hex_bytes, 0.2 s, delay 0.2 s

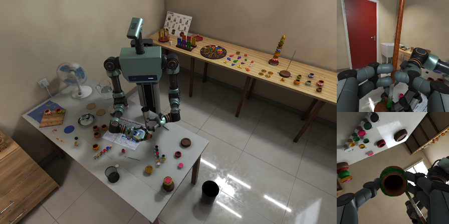R -215 1186 898, 94 30 -14, 27 -45 85, 37, tips 0 -27 145, 12 27 146, -12 28 146. L -199 1086 905, -91 -2 -42, -42 -1 91, 1, tips 0 10 129, 12 -7 131, -12 -8 130. Base. Camera 1377, -3 72 69, 100 3 0

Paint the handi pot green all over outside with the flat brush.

8077FE80B7FD7EA504D378008008008008008008008008007FF7BE827800800800FFF8008008008008008008007F181D800800800
